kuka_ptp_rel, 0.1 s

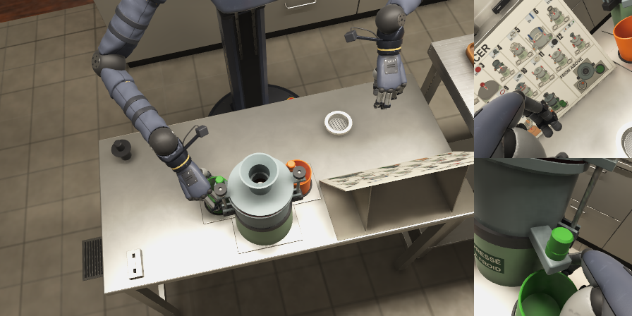R joints 6 47 -18 98 54 -47 20, 510 -289 82, -2 35 -93, 100 4 0, 78, tips 15 0 124, 24 93 125, 6 93 125, -10 42 56, -22 41 51. L joints 50 70 -76 128 34 -55 56, 442 234 171, 0 0 -100, -96 27 0, 27, tips 15 -26 124, 23 -68 126, 6 -68 125, -10 -40 66, -21 -39 60. Torso joints 773. Base. Camera 1023 -286 1178, -47 7 -88, 32 94 -9

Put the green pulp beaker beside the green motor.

R: GRIP(83.0)
R: SET_thumb({thumb_x 0.0, thumb_y -1.8, thumb_z -0.1})
R: SET_index({index_x 0.1, index_y 1.7, index_z 0.0})
R: SET_middle({middle_x 0.0, middle_y 1.7, middle_z 0.0})
L: PTP_REL {A1 -0.01, A2 0.04, A3 0.00, A4 0.05, A5 -0.03, A6 0.01, A7 0.03}
L: GRIP(27.2)
